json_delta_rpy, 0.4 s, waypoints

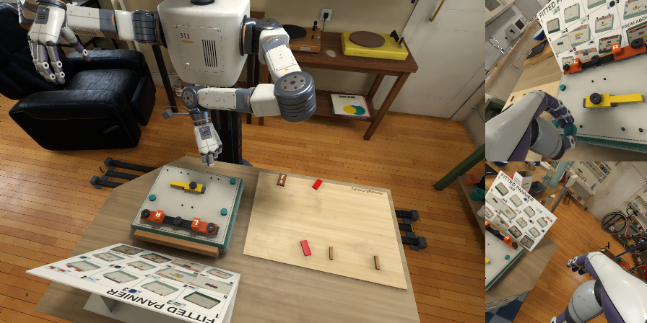R 408 -265 451, 0 0 -100, 100 0 0, 96, tips 15 -12 123, 21 106 124, 4 106 125, -13 107 122, -28 104 102. L 424 83 145, 1 0 -100, -85 -53 -1, 15, tips 15 -31 124, 24 -61 125, 6 -61 125, -10 -43 56, -22 -41 51. Base. Camera 889 315 772, -61 -13 -78, -21 98 -1

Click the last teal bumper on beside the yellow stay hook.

{"right": {"position": {"x": -0.2, "y": 0.1, "z": -0.2}, "rotation": {"roll": 0.1, "pitch": 0.0, "yaw": 0.0}}, "left": {"position": {"x": 13.4, "y": -124.6, "z": -10.9}, "rotation": {"roll": 0.0, "pitch": -0.1, "yaw": -9.5}, "grip": 0.00, "thumb": {"thumb_x": 2.3, "thumb_y": -14.9, "thumb_z": -4.9}, "index": {"index_x": -1.4, "index_y": 8.4, "index_z": -2.7}, "middle": {"middle_x": -0.4, "middle_y": 6.5, "middle_z": -3.2}, "ring": {"ring_x": -0.4, "ring_y": 0.5, "ring_z": 0.5}, "little": {"little_x": 0.8, "little_y": 0.8, "little_z": 0.7}}}
